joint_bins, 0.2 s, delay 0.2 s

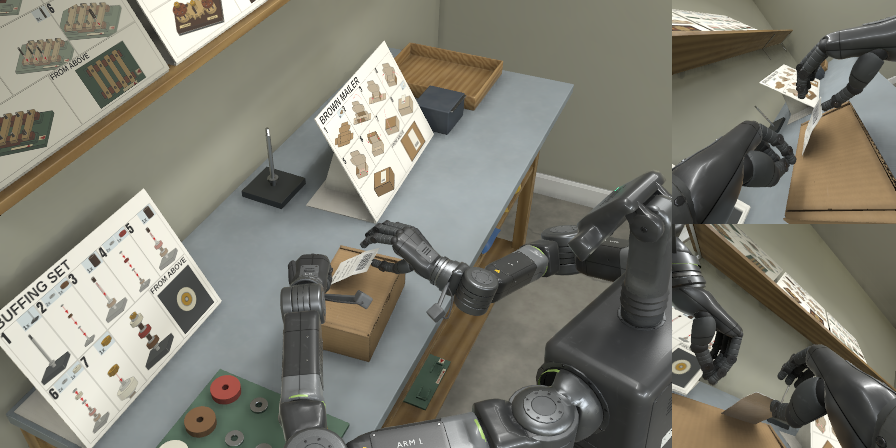R joints 67 15 -76 114 -31 -77 80, 546 71 165, 86 24 -45, 46 4 89, 31, tips 14 24 125, 21 70 126, 4 70 125, -13 70 121, -27 72 109. L joints 95 62 -84 103 95 -33 -5, 573 187 127, 30 -29 -91, -65 63 -42, 0, tips 15 -53 120, 26 -51 123, 3 -48 123, -12 -51 122, -27 -53 109. Torso joints 224. Base. Camera -269 856 1177, 59 -50 -64, -67 -74 -4

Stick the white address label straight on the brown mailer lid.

123 131 122 129 120 127 133 82 129 128 128 128 128 128 128 128 128 128 128 128 128 128 128 128 128 128 128 128 128 128 0 128 128 128 128 128 128 128 128 128 128 128 128 128 128 128 128 128 128 128
